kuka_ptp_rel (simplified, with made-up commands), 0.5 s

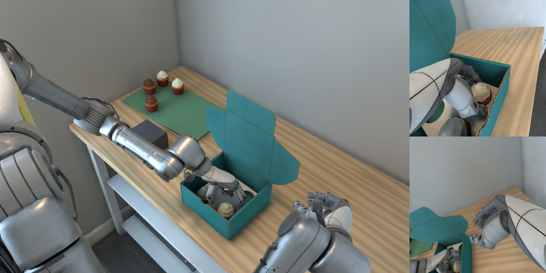R joints 6 46 16 112 84 -71 45, 574 -388 312, 4 85 -52, 98 -13 -14, 22, tips 15 32 134, 25 69 135, 6 70 135, -11 70 131. L joints 34 13 -67 92 17 -53 59, 528 -149 49, -16 -30 -94, -88 47 0, 54, tips 13 -15 134, 26 -85 135, 7 -85 135, -11 -45 64. Torso joints 899. Base. Camera 137 -692 966, 38 63 -67, 84 -54 -3

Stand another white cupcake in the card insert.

L: GRIP(63.6)
L: SET_thumb({thumb_x -0.4, thumb_y 0.5, thumb_z 0.0})
L: SET_index({index_x -1.0, index_y -1.1, index_z 0.0})
L: SET_middle({middle_x 0.0, middle_y -2.0, middle_z 0.0})
L: SET_ring({ring_x 0.0, ring_y 0.2, ring_z 5.6})
